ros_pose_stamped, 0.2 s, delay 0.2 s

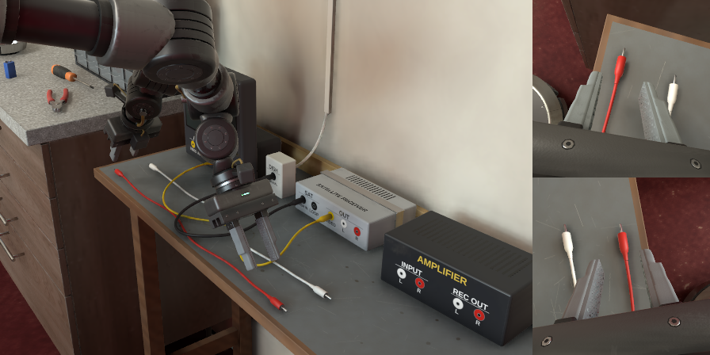R 540 -129 71, 26 -54 -80, -90 -43 0, 37. L 319 369 72, -26 54 -80, 90 44 0, 38. Camera 368 -1046 656, 17 89 -42, 98 -19 0
right_pose: {position: {x: 0.5403, y: -0.1289, z: 0.0714}, orientation: {x: 0.802, y: -0.506, z: 0.269, w: 0.168}}
right_gripper: {position: 0.0375}
left_pose: {position: {x: 0.3189, y: 0.3694, z: 0.0716}, orientation: {x: -0.502, y: -0.805, z: -0.168, w: 0.269}}
left_gripper: {position: 0.0384}

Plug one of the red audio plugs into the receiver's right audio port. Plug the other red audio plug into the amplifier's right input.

right_pose: {position: {x: 0.5450, y: -0.1404, z: 0.0554}, orientation: {x: 0.801, y: -0.509, z: 0.268, w: 0.169}}
right_gripper: {position: 0.0184}
left_pose: {position: {x: 0.3137, y: 0.3802, z: 0.0557}, orientation: {x: -0.507, y: -0.802, z: -0.169, w: 0.268}}
left_gripper: {position: 0.0204}
